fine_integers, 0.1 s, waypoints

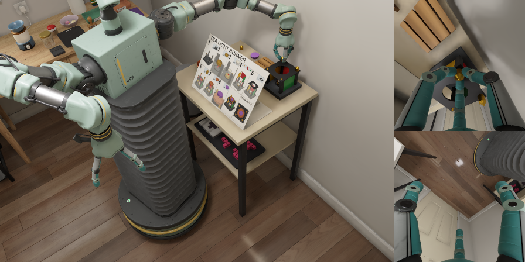R 389 -345 392, 0 0 -100, 0 100 0, 142, tips 0 -82 147, 71 41 147, -71 41 147. L 361 693 130, 0 0 -100, 36 93 0, 13, tips 0 14 146, 13 -7 146, -14 -6 146. Base. Camera 1050 -594 1235, -49 45 -75, 75 65 -10
38927,-34493,39187,3,-31392,-2,14210,0,-8182,14668,7069,4081,14674,-7065,4091,14674,36082,69273,13048,-5693,-30881,-41,1323,0,1416,14649,1296,-706,14647,-1353,-630,14644,0,0,0

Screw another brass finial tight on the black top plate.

38918,-34504,39181,2,-31402,-26,14210,0,-8180,14669,7067,4080,14675,-7061,4090,14675,35917,69136,13096,-5457,-30872,-7,66,0,1321,14549,1154,-606,14549,-1145,-540,14539,-6,1,4
